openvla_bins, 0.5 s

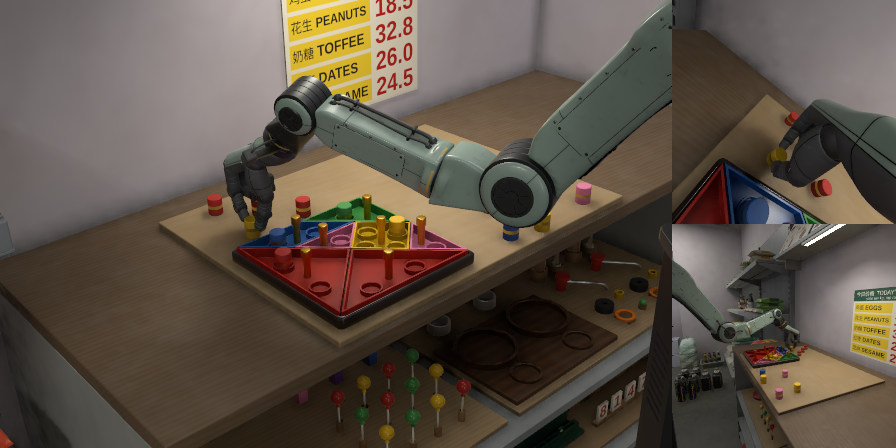R -141 -13 1504, 1 87 49, -66 -36 66, 10, tips 20 35 148, 21 76 150, 8 53 87, -13 49 77. Base. Camera 726, -4 -89 -46

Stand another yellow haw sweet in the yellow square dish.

137 107 112 128 129 129 0 128 129 128 128 127 128 128 128 124 128 129 125 128 128 128
